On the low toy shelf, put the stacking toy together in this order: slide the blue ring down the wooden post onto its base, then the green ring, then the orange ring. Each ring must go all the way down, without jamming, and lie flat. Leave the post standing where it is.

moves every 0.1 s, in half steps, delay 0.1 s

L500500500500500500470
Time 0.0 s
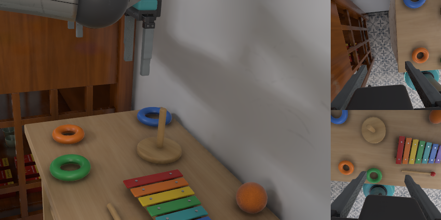C525 R489573455500600500544500410080e477524390 L440580540500600501544501410080e375531527

R512500492 L514510498502498496500
R529500482 L537526494506492489500
R548500473 L562544488511488482500
R559500467 L577556485516486475500
R556500467 L586562486516484473500
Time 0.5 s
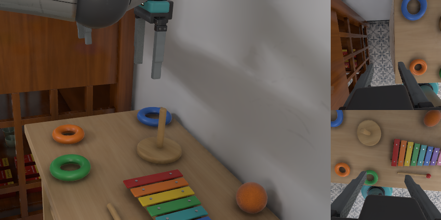C525 R498573450499600500544500410080e478523387 L452588538512599509551501414050e378536525

R546500473 L587562487517482471500
R529500485 L589562486517482471500
L589562486517484471500
L586560486517484471500
L583558485517484471500
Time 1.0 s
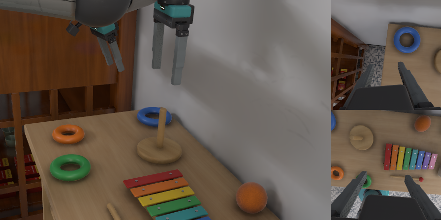C525 R505573446500600500544500410080e478522385 L476605534533590527564499423050e388548517

L573550489514486474500
L557538492511488479500
L533524495508492488500
L513508497
L503500500
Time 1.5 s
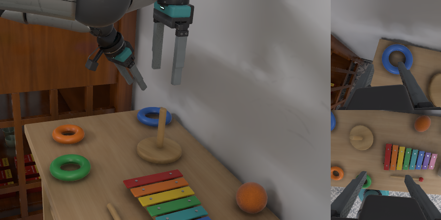C525 R505573446500600500544500410080e478522385 L488614532543582538570496429050e395555510

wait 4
L500500503
hold
hold
hold
R500506500 L500506500
R500520500e500520500 L500520500e500514503
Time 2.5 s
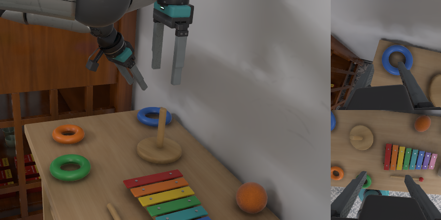C525 R505573446500600500544500410080e478522385 L488614532543582538570496429050e396555510

R500536500e500538500 L500538500e500532503
R500546500e500546500 L498546501e498544501
R500544500e500544500 L500544500e500544500
R500538500e500540500 L500538500e498540501
R500524500e500528500 L500524500e500530503
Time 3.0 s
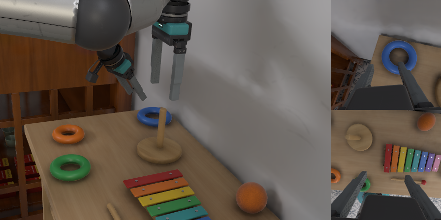C525 R505583446500600500544500410080e478533385 L488624532543582538570496429050e396565510

L500508500
hold
hold
hold
hold
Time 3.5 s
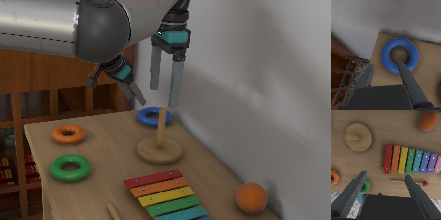C525 R505585446500600500544500410080e478535385 L488626532543582538570496429050e395567510

L509518508
L517534517
L523542520
L523540520
L519534515
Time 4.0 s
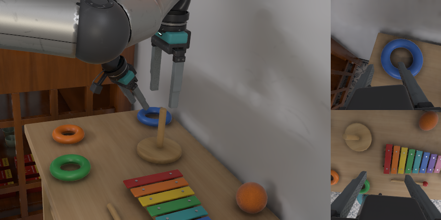C525 R505585446500600500544500410080e478535385 L492633536543582537570496429050e402568505

L513526512
L511520509
L509516508
L507510505
L501504502
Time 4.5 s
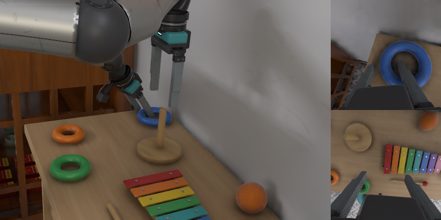C525 R505585446500600500544500410080e478535385 L495639538543582538570496429050e407568501

hold
L498502501500500500460
L498502501500500500460
L498502501500500500460
L503502497499500498460
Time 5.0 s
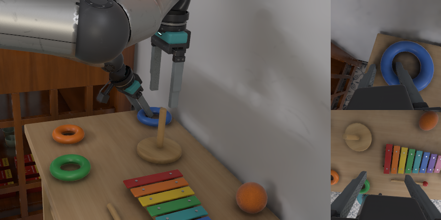C525 R505585446500600500544500410080e478535385 L495639539543582538570496429032e407568501

hold
hold
hold
hold
L500478494
L502452485
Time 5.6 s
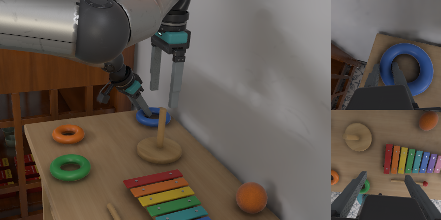C525 R505585446500600500544500410080e478535385 L495638538543582538570495429025e406568502

L503428473500502500500
L504416465500504500500
L506412455500506500500e488474526
L508414448500510500500
L508420440500512500500
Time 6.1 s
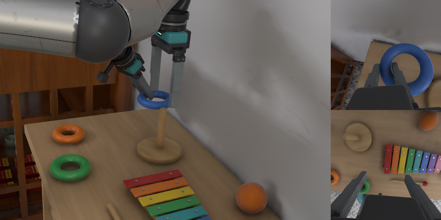C525 R505585446500600500544500410080e478534385 L497616528546582536567495426025e402563509

L508426434501512502500
L510440424500512503500
L512458414498510501500
L512480407500508500500
L510496411500506500500
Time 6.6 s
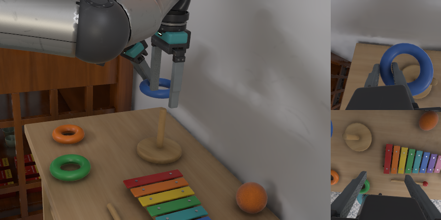C525 R505585446500600500544500410080e478534385 L499603506548582531559496419025e406561507

L507504427500506500500e520506480
L505506448
L503502473
L502502490
hold
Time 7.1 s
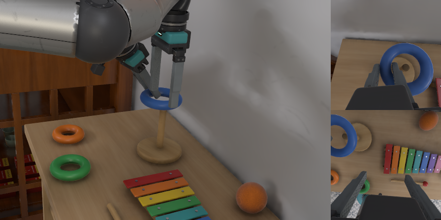C525 R505585446500600500544500410080e478534385 L501603494549582530557496418025e410563503

L500500500
L500502500
L500518503
L501538504
L501552502
L501562502
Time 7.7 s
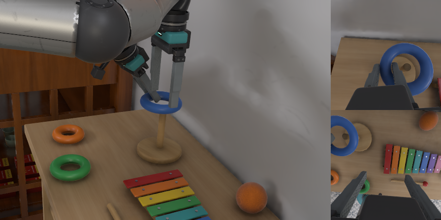C525 R505585446500600500544500410080e478534385 L501609495549582530557496418025e409565502

L500572500
L500576500
L499570498
L499558498
L500542500
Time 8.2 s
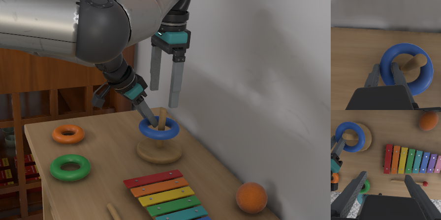C525 R505585446500600500544500410080e478534385 L501627495549582530557496418025e407572497

L500530500e500504497
L500522500
L500518503
L500512500
hold
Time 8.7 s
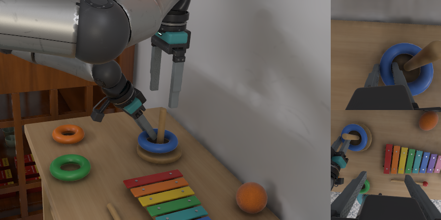C525 R505585446500600500544500410080e478535385 L501635495549582530557496418025e408573495

hold
hold
hold
L500500500500500500510
L500500500500500500507
hold
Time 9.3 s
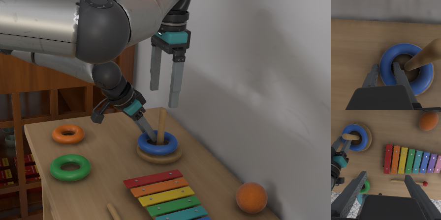C525 R505585446500600500544500410080e478535385 L501635495549582530557496418032e408573495

hold
L497496500
L489480494
L477464486
L462460475497500503500
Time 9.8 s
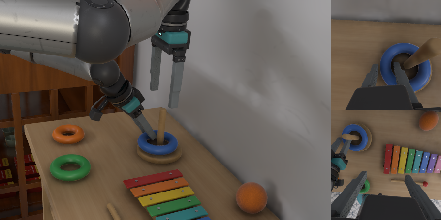C525 R505585446500600500544500410080e478535385 L498631493549582530557496418032e406573498

L450466467492502507518
L433476455489502509500
L416486444486502512500e462504523
L403496441483502515500
L400502444483502515500
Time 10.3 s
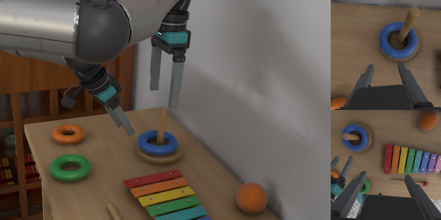C525 R505585446500600500544500410080e478535385 L479625481543588520556492417050e396574504

L400504444483502515500
L400504444486502515500
L400506447488502513500e457508511
L404506449486502512500
L420504458488502511500
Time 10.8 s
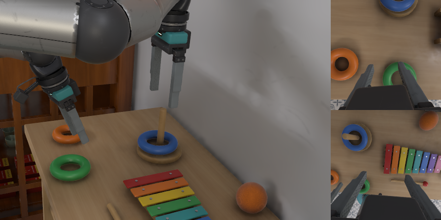C525 R505585446500600500544500410080e478535385 L453626466533594508555487418050e384577507

L442502468491500508500
L470502484
L489502494
hold
hold
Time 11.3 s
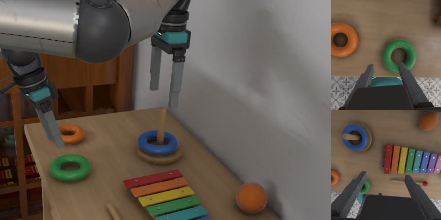C525 R505585446500600500544500410080e478535385 L445626462529595504556486418050e380578507

hold
hold
L502500499
L503500497
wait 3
L508524501
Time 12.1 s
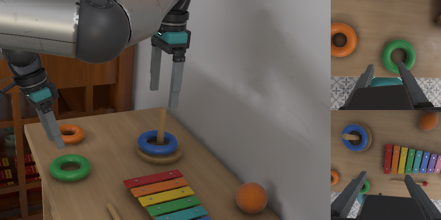C525 R505585446500600500544500410080e478535385 L445626462529595504556486418050e380578507

L516546500
L516550500
L514542501
L511534501500502500500
L508526501
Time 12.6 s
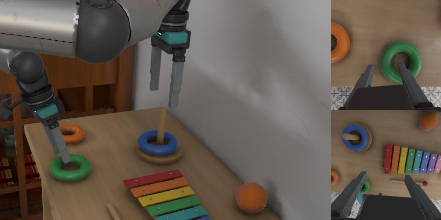C525 R505585446500600500544500410080e478535385 L449637462529596504555486418050e380581504

L503516500
L500506500
hold
L500502500498500501460
L500502500498500501460
L500502497499500498460
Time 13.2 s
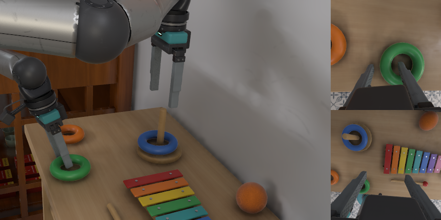C525 R505585446500600500544500410080e478535385 L449639462528596504555487418042e381581503

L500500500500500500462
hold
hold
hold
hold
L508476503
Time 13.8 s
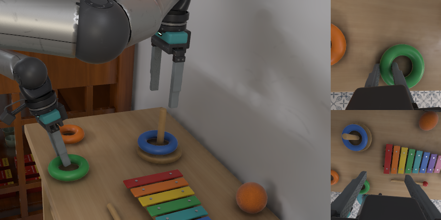C525 R505585446500600500544500410080e478535385 L449639462529596504555487418024e381581503

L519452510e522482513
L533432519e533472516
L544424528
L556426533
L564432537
